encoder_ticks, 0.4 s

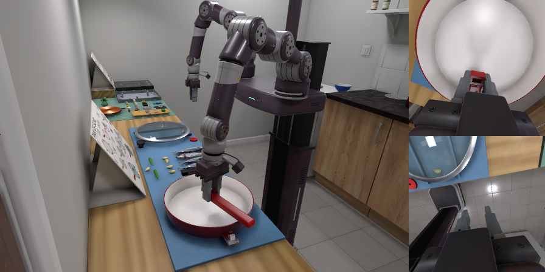R joints 60 20 40 104 0 16 -60, 218 -462 171, 0 1 -100, -1 -100 -1, 35. L joints 24 63 1 98 3 18 -97, 446 354 88, 1 -1 -100, -94 -33 0, 29. Torso joints 875. Base. Camera 730 982 577, -35 -85 -39, -93 37 2
2733,2279,2501,3235,2052,2230,1364,35,2317,2767,2057,3158,2080,2255,946,29,875,0,0,2048

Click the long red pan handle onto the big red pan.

2732,2279,2501,3234,2050,2229,1367,35,2472,2862,2009,2966,2050,2400,628,15,875,0,0,2048
